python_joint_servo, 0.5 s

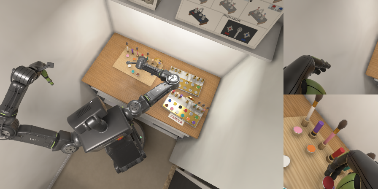R joints 89 85 -104 111 46 -63 77, 446 -472 73, 1 -1 -100, 81 -58 1, 23, tips 15 27 124, 24 64 125, 6 65 125, -10 41 59, -21 40 53. L joints -34 147 91 89 106 -101 57, 401 128 535, 0 0 -100, -100 0 0, 96, tips 15 12 123, 21 -106 124, 4 -106 125, -13 -107 122, -28 -104 102. Torso joints 449. Base. Camera -180 -152 1304, 28 -15 -95, -48 -88 0
right.servo_j([1.547, 1.481, -1.811, 1.945, 0.807, -1.091, 1.343])
right.gripper.move(0.023)
right.move_thumb(0.015, 0.027, 0.124)
right.move_index(0.024, 0.064, 0.125)
right.move_middle(0.006, 0.065, 0.125)
right.move_ring(-0.010, 0.041, 0.059)
right.move_little(-0.021, 0.040, 0.053)
left.servo_j([-0.599, 2.563, 1.591, 1.545, 1.845, -1.767, 0.997])
left.gripper.move(0.096)
left.move_thumb(0.015, 0.012, 0.123)
left.move_index(0.021, -0.106, 0.124)
left.move_middle(0.004, -0.106, 0.125)
left.move_ring(-0.013, -0.107, 0.122)
left.move_little(-0.028, -0.104, 0.102)
torso.move(0.449)
base.move(0.000, 0.000, 0.000)

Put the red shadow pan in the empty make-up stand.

right.servo_j([1.639, 1.852, -1.848, 2.082, 0.849, -1.065, 1.157])
right.gripper.move(0.008)
right.move_thumb(0.016, 0.038, 0.121)
right.move_index(0.023, 0.058, 0.123)
right.move_middle(0.006, 0.061, 0.124)
right.move_ring(-0.010, 0.042, 0.056)
right.move_little(-0.021, 0.041, 0.051)
left.servo_j([-0.600, 2.569, 1.595, 1.527, 1.843, -1.774, 0.987])
torso.move(0.445)
